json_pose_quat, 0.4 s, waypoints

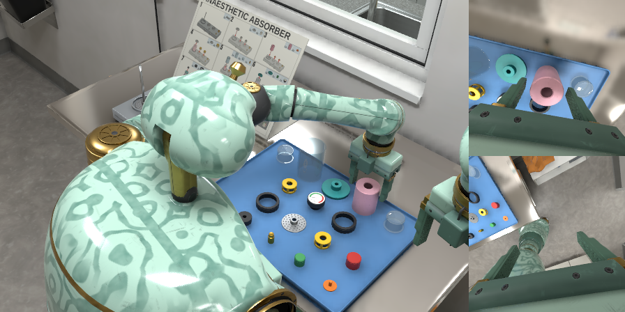R 331 -280 361, 0 0 -100, -5 -100 0, 110. L 601 83 74, 0 0 -100, 16 -99 0, 76. Base. Camera -208 -497 993, 44 61 -66, 81 -58 0
{"right": {"position": [0.331, -0.280, 0.361], "rotation": [0.001, 1.000, -0.024, 0.000], "gripper": 0.110}, "left": {"position": [0.601, 0.083, 0.074], "rotation": [0.000, -0.997, -0.079, 0.001], "gripper": 0.076}, "base": [0.000, 0.000, 0.000]}

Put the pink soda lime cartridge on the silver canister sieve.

{"right": {"position": [0.331, -0.279, 0.361]}, "left": {"position": [0.600, 0.083, 0.074], "rotation": [0.000, -0.997, -0.078, 0.000], "gripper": 0.045}}
